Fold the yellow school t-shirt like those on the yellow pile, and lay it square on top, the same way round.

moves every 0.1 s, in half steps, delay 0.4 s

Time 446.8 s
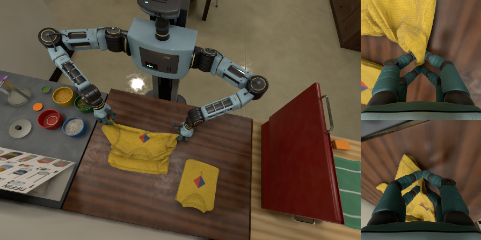C567 R425735341514596477539516591000t519496630i519509633m481508633r481492633e371666412 L528735321479596484507518598000t520506631i519489632m481497632r481506632e607660360

hold
hold
L500500500
hold
hold
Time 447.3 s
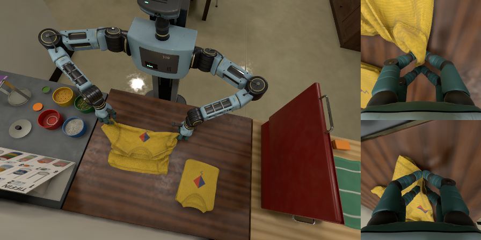C567 R426737343513597480538514591000t519496630i519509633m481508633r481492633e371666411 L528737323480597486507515599000t520506631i519489632m481497632r481506632e606660360

L500500502
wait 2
R504506511506500501500e505492487 L502506511505502497500
R506514520514498503500 L504514519510502492500
R506520528519498504500 L506520528515502487500
R507522530521496505500 L505522530518502486500
R507522530523498507500 L505520532518504486500
R507520530521496507500 L505520530517504488500
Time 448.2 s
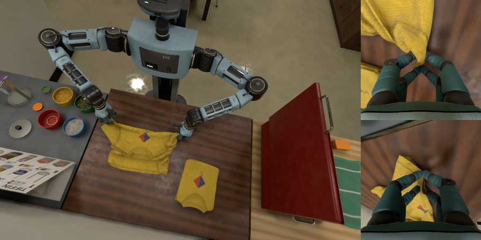C567 R426737343513597480538513591000t519496630i519509633m481508633r481492633e371666411 L528737323480597487508515599000t520506631i519489632m481497632r481506632e606660359

R505514522515498506500 L505514524512502491500
hold
R501502506504500501500
hold
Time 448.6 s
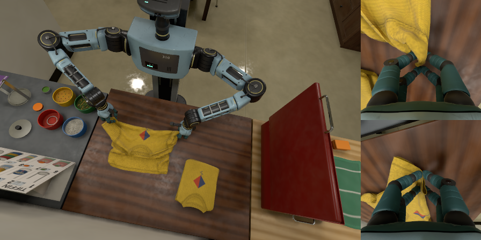C567 R427740348511599491537504593000t519496630i519509633m481508633r481493633e372665407 L529740327487599496510506599000t520506631i519489632m481497632r481506632e603660356

hold
hold
hold
hold
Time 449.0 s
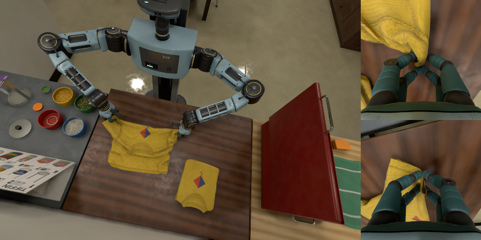C567 R427742350509600498536499593000t519496630i519509633m481508633r481493632e373665405 L530742330491600501510500599000t520506631i519489632m481497632r481506632e602660355

hold
hold
Rt499519488i500465475m500466475r500534475 Lt499478486i500534477m500532475r500468477
Rt500501497i500486490m500487490r500513490 Lt499496495i500514491m500510491r500489491
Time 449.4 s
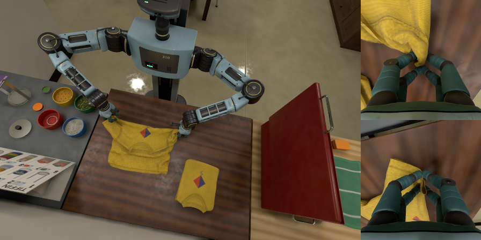C567 R427742350509600498536498593000t519496630i519509633m481508633r481493632e373665405 L530742330491600501510500599000t520506631i519489632m481497632r481506632e602660355

Rt500483501i500511498m500512498r500487498 Lt499516500i500490499m500484499r500514499
Rt500480501i500520499m500520499r500479499 Lt499521500i500482500m500476500r500522500
Rt500476501i500523499m500523500r500476500 Lt499522501i500478501m500478501
Rt500488500i500514500m500514500r500486500 Lt500511500i500487501
Rt500495500i500505500m500505500r500495500 Lt500503500i500495500
Lt500499500
hold
